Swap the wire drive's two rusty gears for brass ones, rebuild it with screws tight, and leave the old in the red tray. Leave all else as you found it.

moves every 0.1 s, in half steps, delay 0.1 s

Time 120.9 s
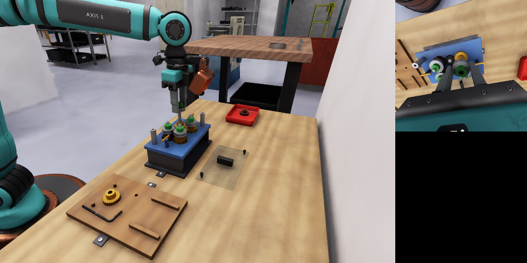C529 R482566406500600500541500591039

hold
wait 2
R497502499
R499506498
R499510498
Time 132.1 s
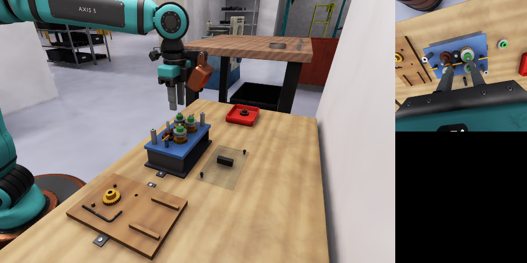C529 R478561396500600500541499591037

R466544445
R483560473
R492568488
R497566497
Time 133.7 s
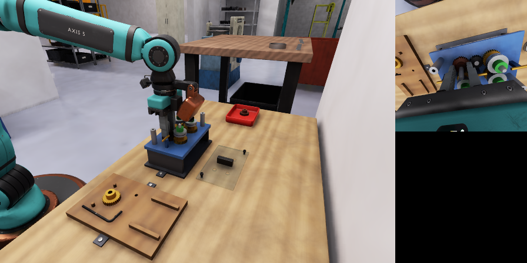C529 R474578389500600500541500591027

hold
R497498499500500500495
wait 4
R497484499
R497470499
R497450499
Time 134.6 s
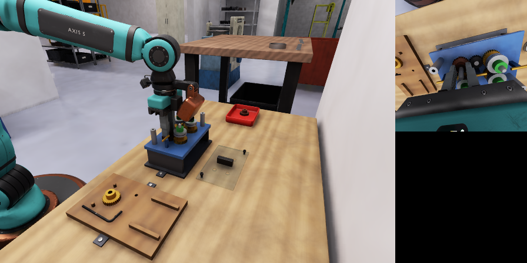C529 R474577390500600500541500591023

R497436499
R497428499
R498424501
R502426504
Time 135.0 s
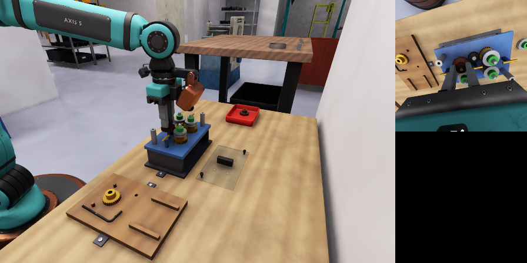C529 R474569390500600500541500591023

R509432511
R532446532
R556462556
R579478578
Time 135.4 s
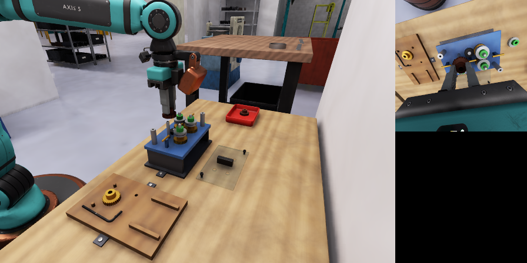C529 R477559392500600500541500591023

R592488592
R600494600
R602496603
R604500602
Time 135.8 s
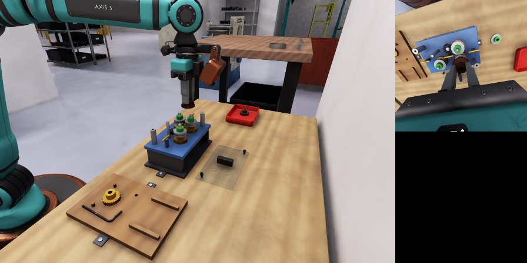C529 R491558406500600499541501591023

R604504602
R601512601
R600522600
R597534599
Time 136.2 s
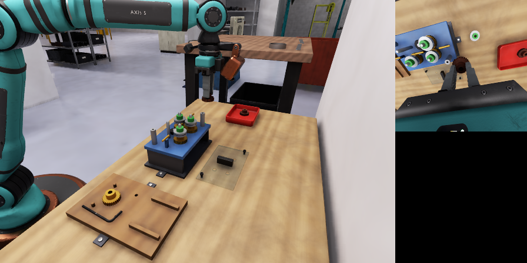C529 R507559422500600499541501591023

R597546597
R593556594
R590564591
R589568589
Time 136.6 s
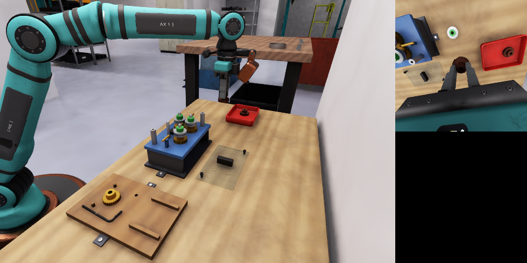C529 R524567438500600499541501591023

R588570587
R585568586
R580564580
R562552564
